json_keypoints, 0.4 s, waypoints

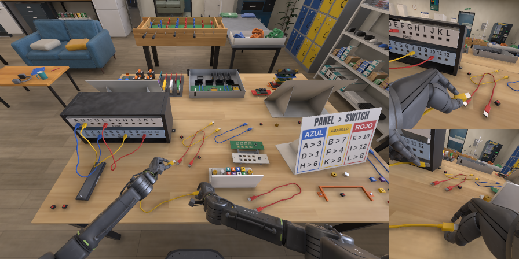R 387 -15 14, 8 40 -91, 98 -22 -1, 13, tips 13 21 104, 13 58 105, 5 36 58, -8 33 52, -18 33 46. L 497 124 91, 39 -64 -67, -85 -52 0, 3, tips 13 -27 104, 13 -49 106, 6 -38 53, -9 -36 47, -18 -35 43. Base. Head 0 48. Camera 131 0 741, 67 0 -75, 0 -100 0
{"right": {"points": [377.4, -62.3, 123.5, 371.2, -10.9, 14.0, 403.7, -18.2, 13.8], "thumb": [12.7, 21.1, 104.4], "index": [13.1, 57.7, 104.8], "middle": [5.3, 36.4, 57.9], "ring": [-7.7, 33.4, 52.5], "little": [-18.1, 33.3, 46.5]}, "left": {"points": [450.2, 200.6, 171.0, 486.8, 118.2, 90.9, 506.8, 130.5, 90.9], "thumb": [13.1, -27.4, 104.4], "index": [13.3, -48.9, 106.2], "middle": [5.7, -38.0, 53.1], "ring": [-8.6, -36.3, 47.2], "little": [-18.3, -35.4, 42.9]}, "base": [0.0, 0.0, 0.000], "head": [-0.001, 0.839]}

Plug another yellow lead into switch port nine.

{"right": {"points": [377.2, -64.8, 123.4, 369.5, -13.5, 13.8, 402.5, -20.1, 13.6], "thumb": [12.8, 20.6, 104.4], "index": [13.0, 57.7, 104.8], "middle": [5.3, 36.3, 61.0], "ring": [-8.7, 33.4, 55.8], "little": [-18.1, 32.3, 49.7]}, "left": {"points": [450.1, 200.4, 171.1, 488.2, 119.0, 91.0, 505.2, 129.4, 90.9], "thumb": [13.7, -39.4, 100.5], "index": [15.2, -36.5, 101.3], "middle": [5.7, -38.0, 53.0], "ring": [-8.9, -35.7, 46.8], "little": [-18.0, -35.4, 43.0]}}
